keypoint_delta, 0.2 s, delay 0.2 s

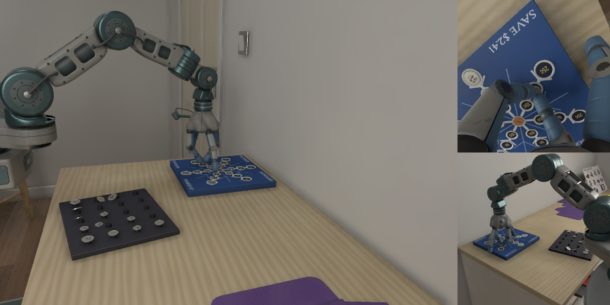R -75 358 1097, 0 100 -1, 88 0 47, 1, tips 0 -9 157, 98 0 155, 0 12 158, -98 0 156. Base. Camera 403, 1 29 96, 100 -3 0

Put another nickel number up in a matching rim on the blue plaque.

R500507499504500503496500499t500509496i500500500m500487492r500500500 B500500500
